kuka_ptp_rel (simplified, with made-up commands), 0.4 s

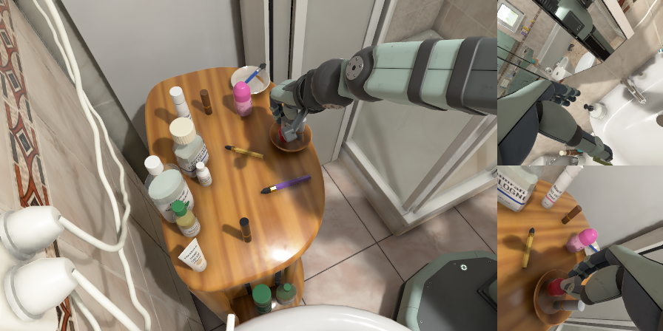R joints 129 14 -60 101 -11 -9 50, 343 -640 79, -1 0 -100, 2 -100 0, 7, tips 13 28 104, 20 48 106, 5 49 105, -8 36 47. L joints 150 -11 46 63 54 -41 -12, 562 -22 333, 0 0 -100, -100 0 0, 81, tips 13 10 103, 18 -89 104, 3 -89 105, -11 -90 102. Torso joints 665. Camera 615 -310 640, -24 -44 -86, -82 57 -6

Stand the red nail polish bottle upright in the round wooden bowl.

R: PTP_REL {A1 -0.78, A2 0.49, A3 0.63, A4 0.04, A5 0.30, A6 0.92, A7 0.32}
R: GRIP(0.0)
